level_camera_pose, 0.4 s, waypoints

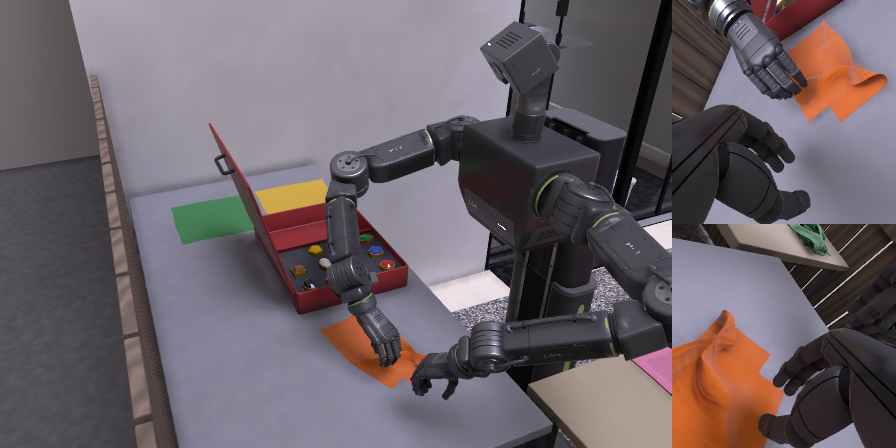R 91 896 955, 1 100 0, 73 0 -68, 26, tips 13 20 104, 18 59 105, 4 59 105, -11 59 102, -23 61 92. L 183 856 809, 0 100 1, 79 1 -62, 26, tips 13 -20 105, 17 -59 105, 3 -59 105, -11 -59 102, -23 -61 92. Base. Camera 951, -1 51 86, 100 2 0
R523724489501600500573500432026t500500500i500500500m500500500r500500500l500500500 L546714452500600501579501438026t500500500i500500500m500500500r500500500l500500500 B500500500

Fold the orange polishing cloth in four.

R525730483500600500577500436026i500501500
